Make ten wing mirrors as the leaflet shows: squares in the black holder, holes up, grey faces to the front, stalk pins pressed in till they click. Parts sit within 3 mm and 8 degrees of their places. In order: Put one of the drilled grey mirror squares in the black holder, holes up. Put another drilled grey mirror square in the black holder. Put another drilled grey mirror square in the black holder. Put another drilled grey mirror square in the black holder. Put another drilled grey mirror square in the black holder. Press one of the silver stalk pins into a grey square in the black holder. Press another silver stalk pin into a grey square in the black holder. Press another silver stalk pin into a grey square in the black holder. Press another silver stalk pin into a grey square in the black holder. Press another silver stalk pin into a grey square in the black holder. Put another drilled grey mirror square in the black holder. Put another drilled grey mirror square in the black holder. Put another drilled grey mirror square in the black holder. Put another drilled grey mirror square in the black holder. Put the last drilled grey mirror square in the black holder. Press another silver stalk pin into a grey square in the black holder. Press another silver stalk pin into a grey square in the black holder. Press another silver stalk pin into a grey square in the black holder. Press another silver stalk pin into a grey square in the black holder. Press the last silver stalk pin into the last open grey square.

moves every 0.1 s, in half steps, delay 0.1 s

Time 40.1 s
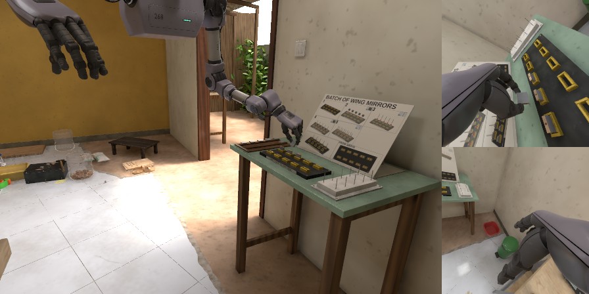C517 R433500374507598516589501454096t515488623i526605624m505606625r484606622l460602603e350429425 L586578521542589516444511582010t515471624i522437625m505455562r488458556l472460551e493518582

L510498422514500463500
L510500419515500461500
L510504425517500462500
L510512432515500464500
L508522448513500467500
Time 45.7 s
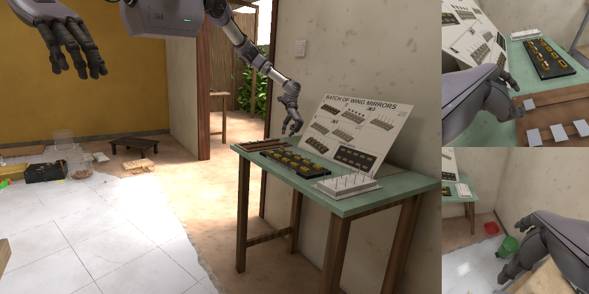C517 R433500375507598517589501454096t515488623i526605624m505606625r484606622l460602603e350429425 L590582575457588480444492583021t515479624i523428625m505457574r489460566l473463559e539485614

L497512498
L499504502502500501500
hold
hold
L492514497500498500500t501498500i500501500
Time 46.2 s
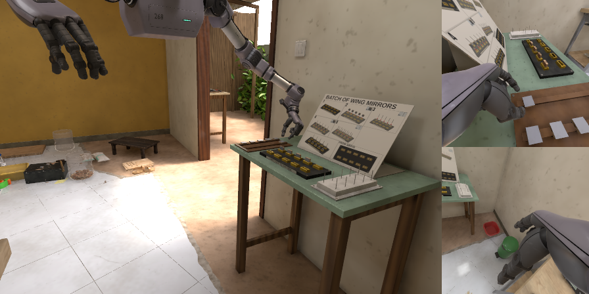C517 R433500374507598517589501454096t515488623i526605624m505606625r484606622l460602603e350429425 L589585575452585478445491583021t515479624i523428625m505457574r489460566l473463559e541490607

L485528493500494500500t501497500i500504500
L482534491500494500500t500495500
L483530492500494500500t500495500i500504500
L491518495t500496500i500504500
Lt500496500i500504500
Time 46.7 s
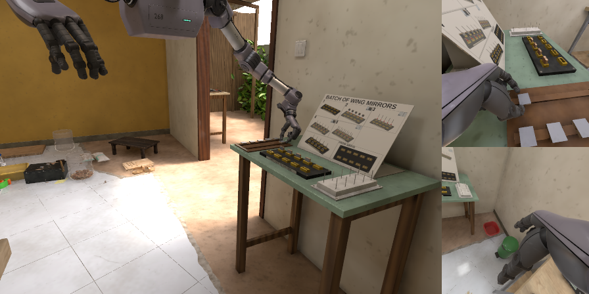C517 R433500374507598517589501454096t515488623i526605624m505606625r484606622l460602603e350429425 L586591574453585476442491581015t515474624i522432625m505457574r489460566l473463559e539493604

Lt500496500i500504500
Lt500500499i500500501
Lt501496499i500504499r500500499
Lt501492498i500508497m500500497r500500497l500500498
L502496501501500498500t501489497i499511496
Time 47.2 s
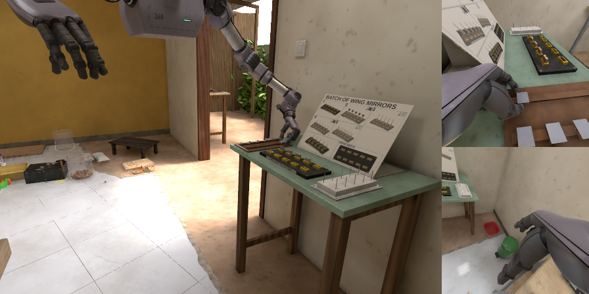C517 R433500374507598517589501454096t515488623i526605624m505606625r484606622l460602603e350429425 L586592573453585476442491581011t515472624i522434626m505457574r489460566l473463559e539493604

L502478501505500491500m500500497r500500497l500500497
L500458497508500483500t501489497m500500497r500500497
L497446485512500474500i499510497m500500497l500500498
L495448464514500468500t502490498m500500497r500500497l500500498
L497464442512500469500t503490498m500500497l500500498
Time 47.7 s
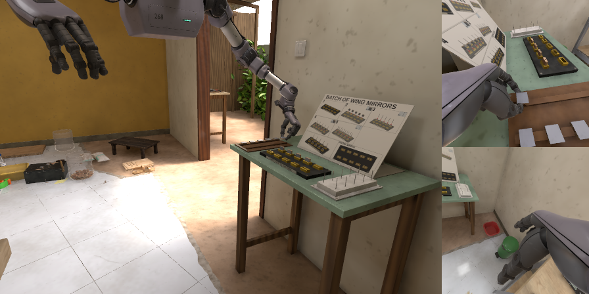C517 R433500375507598517589501454096t515488623i526605624m505606625r484606622l460602603e350429425 L587584572465592483441493580009t514470624i522436625m505456568r489460561l473463555e535481621

L498482428510500470500m500500497r500499497l500499498
L500492422509500472500
L504494420510500470500m500500497r500499498l500499498
L507496419512500469500
L504496412514498465500
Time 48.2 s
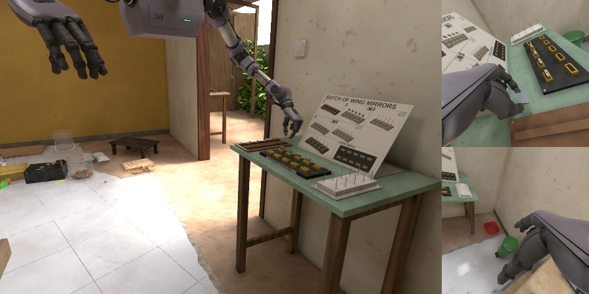C517 R433500374507598517589501454096t515488623i526605624m505606625r484606622l460602603e350429425 L588579554490599493440500580009t515470624i522436625m505456564r488459557l473461552e522492619

L504496407515498464500m500499499r500499499l500499499
L505498402515500464500
L506500404517500462500
L506500404518498463500
L503500404518498463500
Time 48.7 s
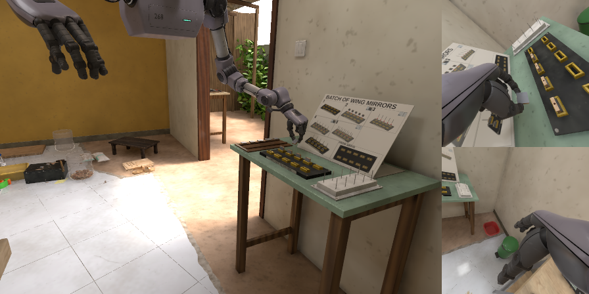C517 R433500374507598516589501454096t515488623i526605624m505606625r484606622l460602603e350429425 L591578531522597506441508580010t515470624i522436625m505455563r488458556l472460551e505513594

L505500402517500462500
L505500402517500462500
L505500405517500465500
L505498402517500462500
L505498402517500462500
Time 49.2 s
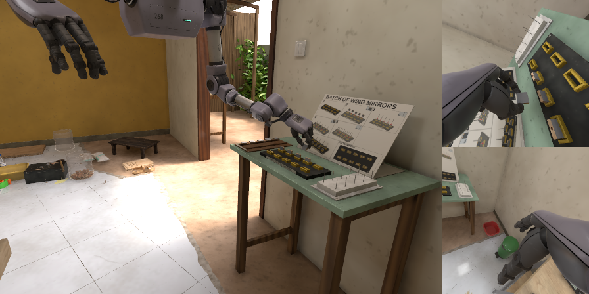C517 R433500374507598516589501454096t515488623i526605624m505606625r484606622l460602603e350429425 L594577507550584521443514581010t515470624i522436625m505455563r488458556l472460551e498520565

L505502405517502462500
L506508414515502464500
L505516428514502465500
L504528452512500471500
L503536477509500479500
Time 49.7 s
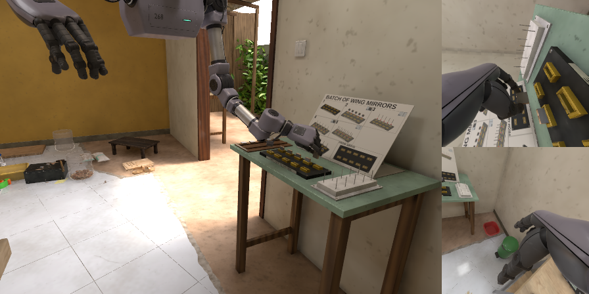C517 R433500374507598517589501454096t515488623i526605624m505606625r484606622l460602603e350429425 L596578486572562531448518584010t515470624i522436625m505455563r488458556l472460551e503519550

L502526494504502488500
hold
hold
hold
L500506500
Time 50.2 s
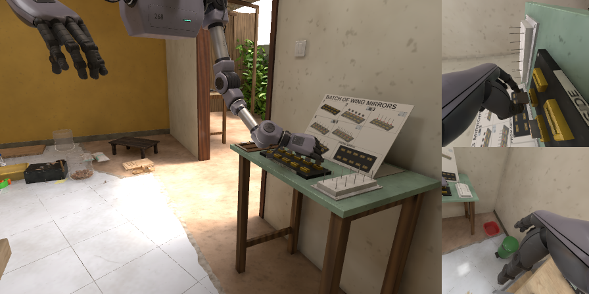C517 R433500374507598517589501454096t515488623i526605624m505606625r484606622l460602603e350429425 L596583483578553533451520585010t515470624i522436625m505455563r488458556l472460551e509517544

L499512502
L499518502
L500520500
L500518500
hold
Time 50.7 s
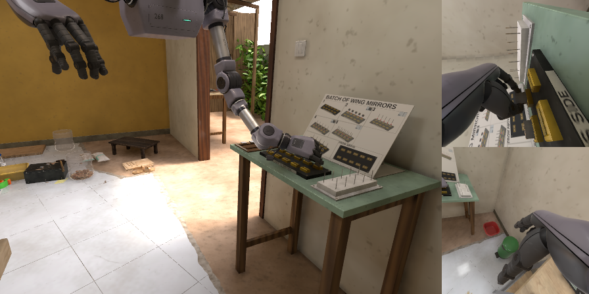C517 R433500374507598517589501454096t515488623i526605624m505606625r484606622l460602603e350429425 L596586483578553533451520585010t514470624i522436625m505455563r488458556l472460551e512516542

Lt504489497l500499500
hold
hold
L500500500
hold
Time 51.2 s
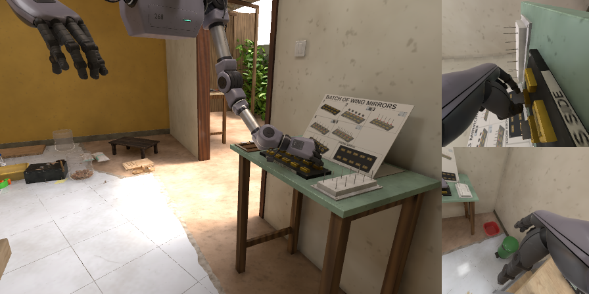C517 R433500374507598517589501454096t515488623i526605624m505606625r484606622l460602603e350429425 L596586484578553533451520585010t514470624i522436625m505455563r488458556l472460551e512516542

hold
L502502501
L502504501
L500506500
hold
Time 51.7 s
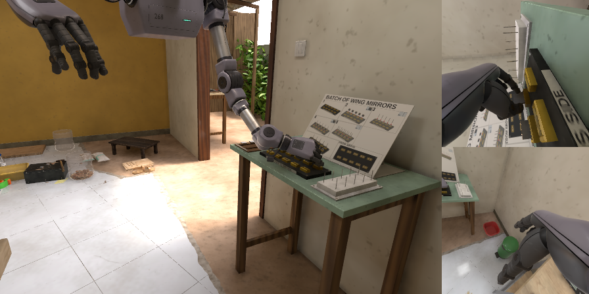C517 R433500374507598517589501454096t515488623i526605624m505606625r484606622l460602603e350429425 L597587484578553533451520585010t514470624i522436625m505455563r488458556l472460551e512515542

hold
hold
hold
L498500499
hold
hold
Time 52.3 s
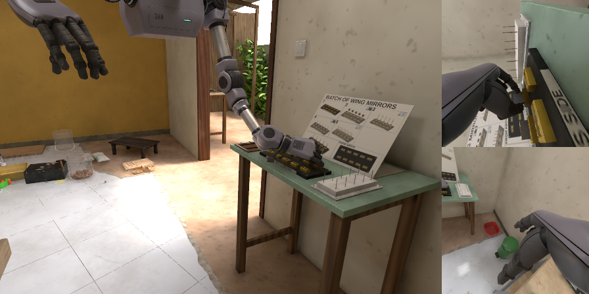C517 R433500374507598517589501454096t515488623i526605624m505606625r484606622l460602603e350429425 L597587484578553533451520585010t514470624i522436625m505455563r488458556l472460551e512515542

L496500499
hold
L496500499
L496500499
L494500498
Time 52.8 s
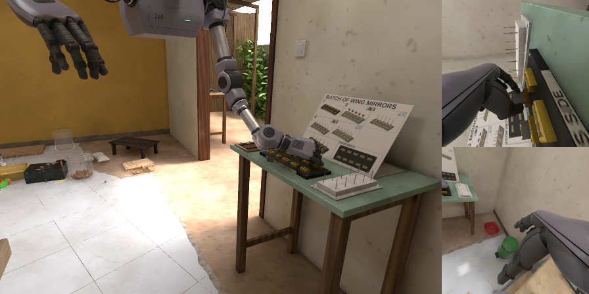C517 R433500374507598517589501454096t515488623i526605624m505606625r484606622l460602603e350429425 L597586484578553533451520585010t514470624i522436625m505455563r488458556l472460551e512516542

Lt505489497
L496500499
L496500499
L494502498
hold
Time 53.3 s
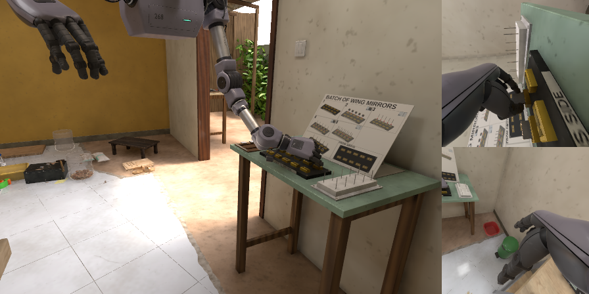C517 R433500374507598517589501454096t515488623i526605624m505606625r484606622l460602603e350429425 L596586483578553533451520585010t515470624i522436625m505455563r488458556l472460551e511516542

hold
hold
L498500499
L500498500
hold
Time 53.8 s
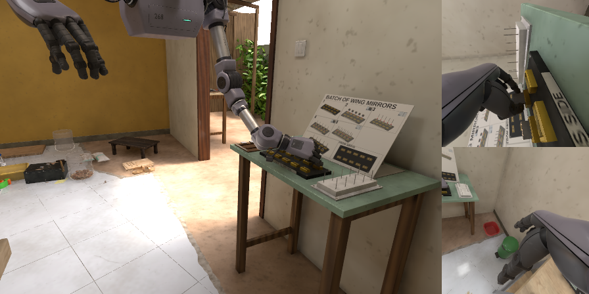C517 R433500374507598517589501454096t515488623i526605624m505606625r484606622l460602603e350429425 L596586483578553533451520585010t516470624i522436625m505455563r488458556l472460551e511516542

L500498500
L500498500
L502498501
Lt501489497
hold
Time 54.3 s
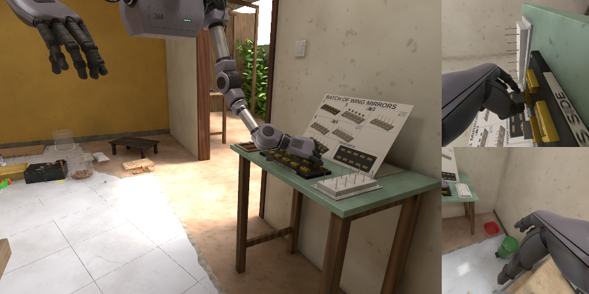C517 R433500374507598517589501454096t515488623i526605624m505606625r484606622l460602603e350429425 L596586483578553533451520585010t517471624i522436625m505455563r488458556l472460551e511516542

hold
hold
hold
L503500502
hold
L504500501
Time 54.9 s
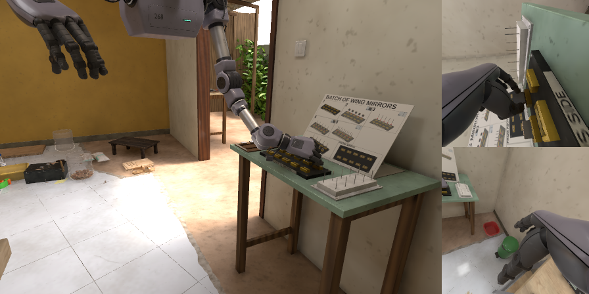C517 R433500374507598517589501454096t515488623i526605624m505606625r484606622l460602603e350429425 L596586483578553533451520585010t516470624i522436625m505455563r488458556l472460551e511516543

L504500501
hold
L502502501
L500506500
L500506500
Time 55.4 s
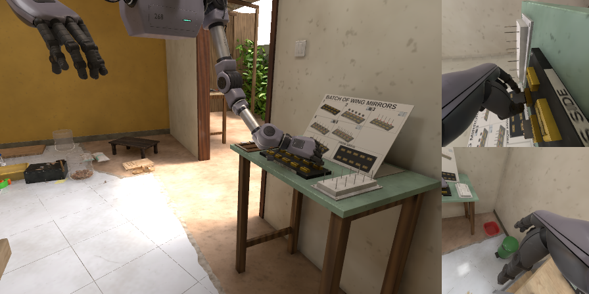C517 R433500374507598517589501454096t515488623i526605624m505606625r484606622l460602603e350429425 L597586484578553533451520585010t516470624i522436625m505455563r488458556l472460551e512516543

L500504500
L500504500
L500504500
hold
hold
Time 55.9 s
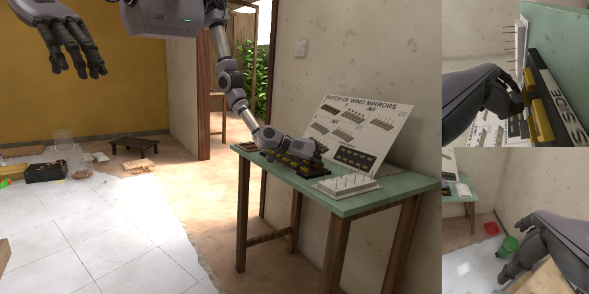C517 R433500374507598517589501454096t515488623i526605624m505606625r484606622l460602603e350429425 L597587484578553533451520585010t516470624i522436625m505455563r488458556l472460551e513515542

hold
L498502499
hold
L497502498
hold
L496502499
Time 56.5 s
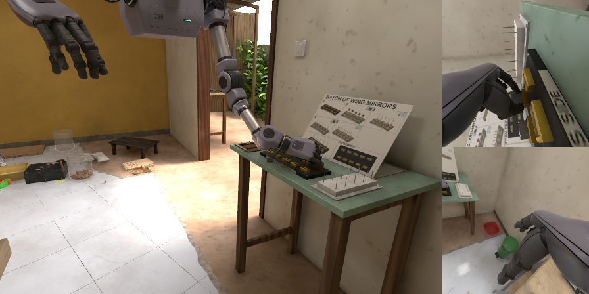C517 R433500374507598517589501454096t515488623i526605624m505606625r484606622l460602603e350429425 L597587484578553533451520585010t515470624i522436625m505455563r488458556l472460551e513515541

hold
L496502499
hold
hold
hold
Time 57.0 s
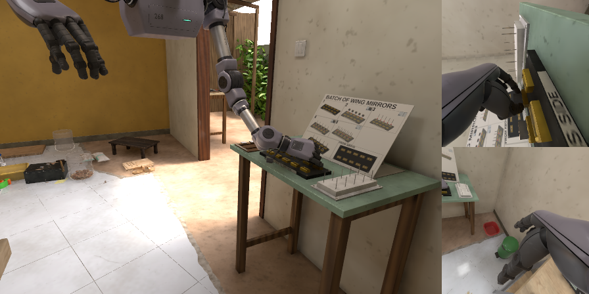C517 R433500374507598517589501454096t515488623i526605624m505606625r484606622l460602603e350429425 L596588483578553533451520585010t515470624i522436625m505455563r488458556l472460551e512515541

Lt501495499i500505499
Lt501500500i500501500
L500500500t500501500i500499500
hold
Lt501501500i500499500
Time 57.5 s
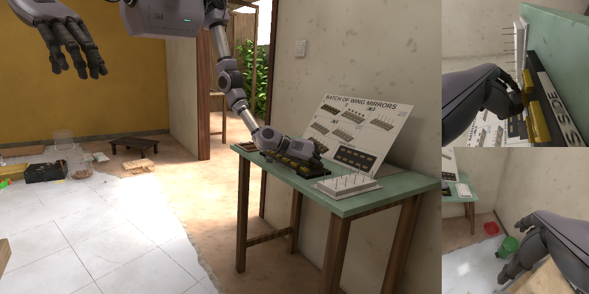C517 R433500374507598517589501454096t515488623i526605624m505606625r484606622l460602603e350429425 L596588483578553533451520585012t514471624i522435625m505455563r488458556l472460551e512515541

Lt501501500i500499500
Lt501503500i500497500
Li500498500
Lt501503500i500499500
Lt500501500i500501500
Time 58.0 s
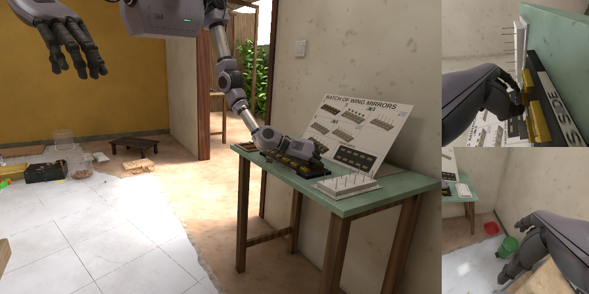C517 R433500374507598517589501454096t515488623i526605624m505606625r484606622l460602603e350429425 L596588483578553533451520585016t515474624i522432625m505455563r488458556l472460551e512515541

hold
Lt500501500m500501504r500501503l500501503
Li500499500m500501506r500502506l501502505
Lm500500507r500503507l501502506
Lm500500506r500501506
L500486500i500499500m500500505r500500504l500501503
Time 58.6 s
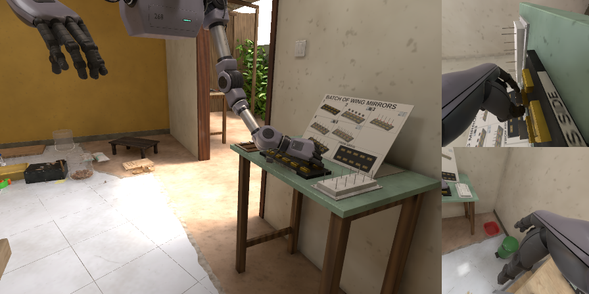C517 R433500374507598517589501454096t515488623i526605624m505606625r484606622l460602603e350429425 L596588483578553533451520585017t515476624i522432625m505456569r489460562l473462557e512515541

L500460500m500500504
L498442499
L498440499r500500501l500500501
L500456500
L500478500
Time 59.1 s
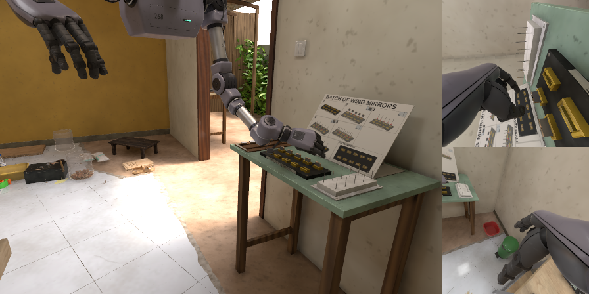C517 R433500374507598517589501454096t515488623i526605624m505606625r484606622l460602603e350429425 L596576483578554533451520585018t515476624i522431625m505456574r489460566l473463559e505518547

hold
hold
hold
Lt500501501i500498501
Lt500509502i501489502
Lt500521502i502477502
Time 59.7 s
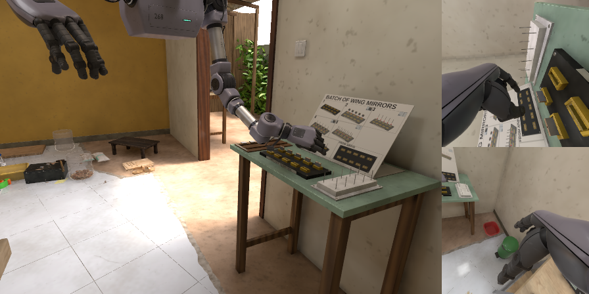C517 R433500374507598517589501454096t515488623i526605624m505606625r484606622l460602603e350429425 L596575483578553533451520585019t515477625i523429626m505456574r489460566l473462560e504518547

Lt500530499i503471499
Lt500527497i502476497
hold
hold
hold
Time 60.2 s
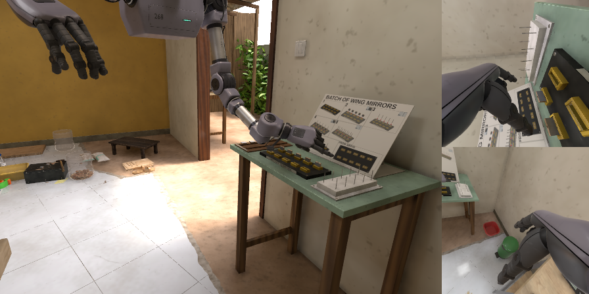C517 R433500374507598517589501454096t515488623i526605624m505606625r484606622l460602603e350429425 L596575483578553533451520585070t515511623i526397625m505456574r489460566l473462560e504518547

hold
L498500499500502503500t500495501i500501500
L497498498499504507500t500491501i500504500
L495496496499508514500t500489501i499507500
L493496492498512522500t500489500i499507499
L491494488498516529500t500490495
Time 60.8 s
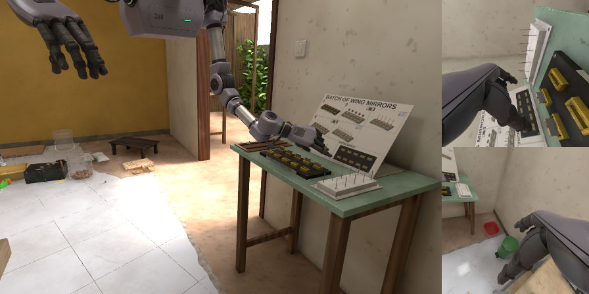C517 R433500374507598517589501454096t515488623i526605624m505606625r484606622l460602603e350429425 L595575483575559530453517587056t515502624i525405627m505456574r489460566l473462560e502519548

L490492487498518532500t500489490i499506497
L490492487498518532500t500489486i499508493
L490494487497518533500t500490489i499510489
L491494485499518534500t500490494i499509487
L488494486499520534500t500490497i499509491
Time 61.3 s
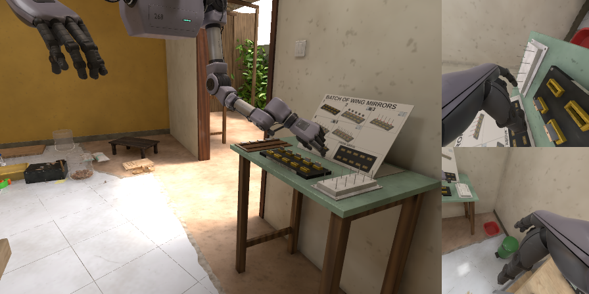C517 R433500374507598517589501454096t515488623i526605624m505606625r484606622l460602603e350429425 L593574479559579517464508593031t515484610i524419616m505456574r489460566l473462560e499518546

L488494483499522534500t500490499i499509496
L489494484497520536500t500490500i499510499
L491494485499520537500t500492500i499510500
L491494485497520536500i499510500
L493496487497520536500i499506499
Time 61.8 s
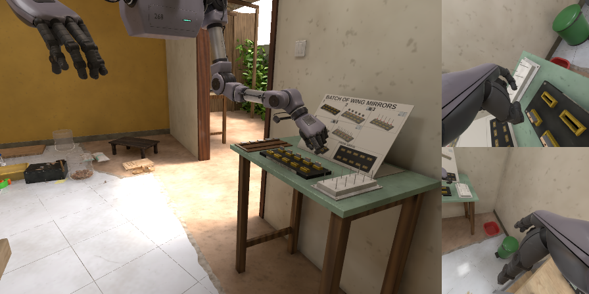C517 R433500374507598517589501454096t515488623i526605624m505606625r484606622l460602603e350429425 L589573474535593506481501598009t515470609i523434610m505456574r489460566l473462560e509517546

L493496487499520534500
L493496487499518534500t500505499i500504498m500500499r500500499l500500499
L494498488499516534500t500504500i500501500m500501500r500500501l500499500
L496498492500512526500t500499500i500501501m500500501r500500501l500500501
L499498494499508517500t500496500i500500501m500500501l500500501
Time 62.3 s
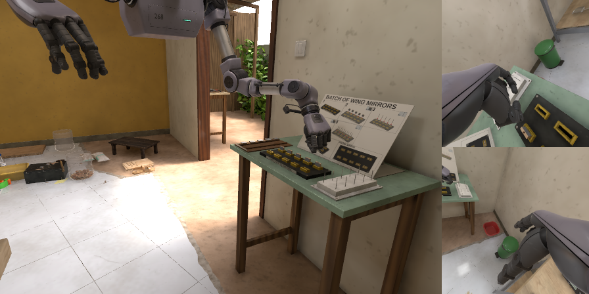C517 R433500374507598517589501454096t515488623i526605624m505606625r484606622l460602603e350429425 L586572471507600500497500600008t515472608i522440609m505457574r489460566l473462559e522513543

L498500496500504510500t500497499i500502499m500500499r500500499l500501500
L498500499499504507500t500499500i500501500m500500499r500500499
Li500501500
Lt501497499i500503499m500500499r500500499l500500499
Lt500499500i500499500m500500501r500500501l500499500
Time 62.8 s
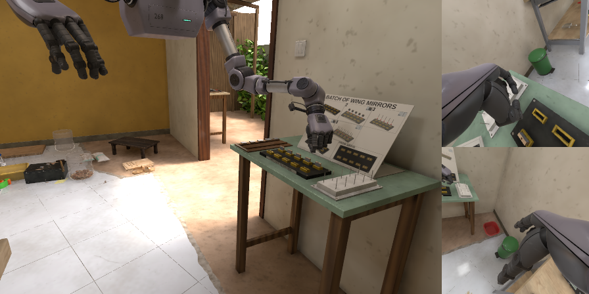C517 R433500374507598517589501454096t515488623i526605624m505606625r484606622l460602603e350429425 L585572470500600500501500600004t515468608i522441609m505457574r489460566l473463560e525511542

Lm500500501r500500501
hold
B505498504
B515493513
B528488523
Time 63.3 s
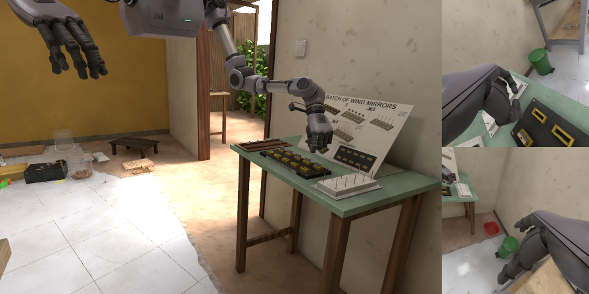C517 R435500374507598517589501455096t515488623i526605624m505606625r484606622l460602603e353429422 L585572470500600500500500600004t516467608i522440609m505457574r489460566l473462560e525511541

B540484532
B550481540
B556479545
B560477549
B562477550
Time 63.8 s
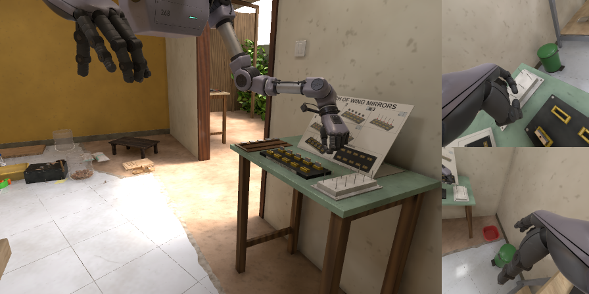C517 R465500350505598517594501467096t515488623i526605624m505606625r484606622l460602603e380428385 L602572465500600500487500599004t516467608i522440609m505457574r489460566l473462560e533511527

B562477550
B557479546
B550481541
L496504505 B543484535
B532487526
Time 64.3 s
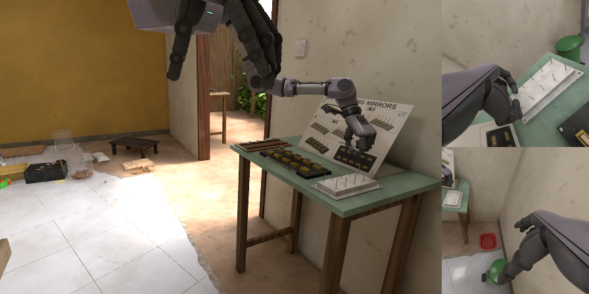C517 R508500327502598518599501483096t515488623i526605624m505606625r484606622l460602603e416428348 L623572464500600500471500596004t516467608i522440609m505457574r489460566l473462560e545511514

B519492516
hold
hold
hold
hold
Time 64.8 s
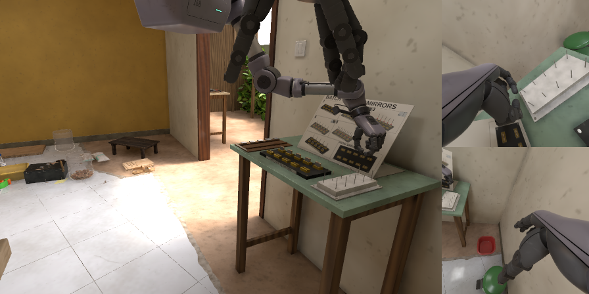C517 R518500323501598518599501487096t515488623i526605624m505606625r484606622l460602603e423429343 L628572464500600500467500594004t516467608i522440609m505457574r489460566l473462560e547511512

hold
hold
L500504500
L498518499
L496534499
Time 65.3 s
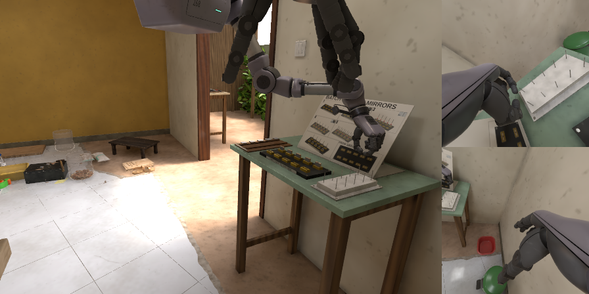C517 R518500323501598518599501487096t515488623i526605624m505606625r484606622l460602603e423429343 L628572464500600500467500594004t516467608i522440609m505457574r489460566l473462560e547511511

L496548499
L496556499
L498552499
L497548500
L497540500
